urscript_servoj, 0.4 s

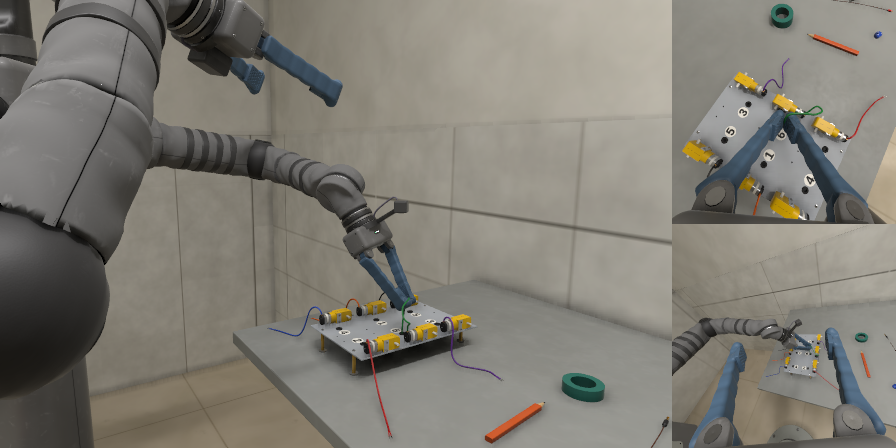R joints 63 46 -20 142 -126 90 14, 424 -82 478, 56 75 -35, 75 -64 -17, 124. L joints 80 42 -93 103 -135 62 12, 626 107 107, 46 -32 -83, -64 -76 -7, 1. Camera 441 -742 402, 6 98 -17, 100 -7 0
servoj([1.0988, 0.8107, -0.3494, 2.4760, -2.2071, 1.5745, 0.2520]) # right
rq_move(0) # right
servoj([1.3933, 0.7302, -1.6212, 1.7985, -2.3646, 1.0812, 0.2061]) # left
rq_move(253) # left

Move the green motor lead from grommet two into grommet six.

servoj([1.3891, 0.7289, -1.6219, 1.7974, -2.3693, 1.0778, 0.2092]) # left
rq_move(255) # left
